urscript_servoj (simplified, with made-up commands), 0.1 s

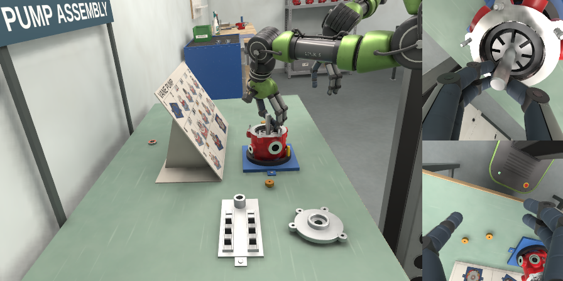R joints -63 -45 130 -34 -107 -59, 160 -194 1000, 0 0 -100, -47 88 0, 82, tips 0 -51 145, 12 49 146, -12 49 146. L joints -27 -12 106 14 -75 169, 322 51 965, -35 6 -93, 70 -64 -31, 0, tips 0 7 145, 12 -6 147, -12 -3 146. Torso joints 842. Base. Camera 328 933 1319, 20 -89 -41, -98 -18 -9
right: servoj([-1.0952, -0.7825, 2.2666, -0.5892, -1.8684, -1.0342])
right: rq_move(89)
right: set_thumb([0.000, -0.051, 0.145])
right: set_index([0.012, 0.049, 0.146])
right: set_middle([-0.012, 0.049, 0.146])
left: servoj([-0.4702, -0.2083, 1.8501, 0.2526, -1.3062, 2.9451])
left: rq_move(255)
left: set_thumb([0.000, 0.007, 0.145])
left: set_index([0.012, -0.006, 0.147])
left: set_middle([-0.012, -0.003, 0.146])
set_torso([0.842])
set_base([0.000, 0.000, 0.0000])

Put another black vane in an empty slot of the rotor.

right: servoj([-1.0929, -0.7823, 2.2664, -0.5900, -1.8670, -1.0362])
right: rq_move(87)
right: set_thumb([0.000, -0.050, 0.145])
left: servoj([-0.4821, -0.2169, 1.8450, 0.2328, -1.2723, 2.9513])
left: set_thumb([0.000, 0.002, 0.143])
left: set_index([0.012, -0.001, 0.145])
left: set_middle([-0.012, -0.002, 0.145])
set_base([0.000, 0.000, 0.0003])
